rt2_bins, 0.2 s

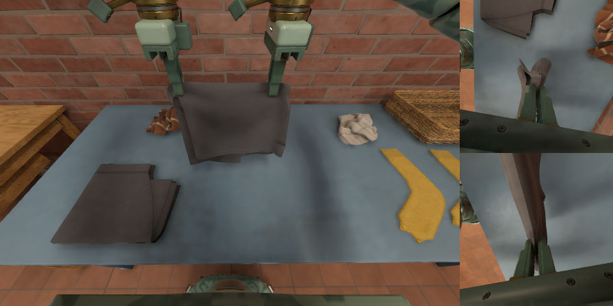R 506 -96 334, -1 -1 -100, 100 2 -1, 8. L 505 116 335, -1 0 -100, 100 0 -1, 4. Base. Head 0 50. Camera 169 1 505, 64 0 -77, 0 -100 0

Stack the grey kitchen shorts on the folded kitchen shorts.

0 128 128 128 128 128 128 244 128 128 128 128 128 128 242 127 173 128 128 128
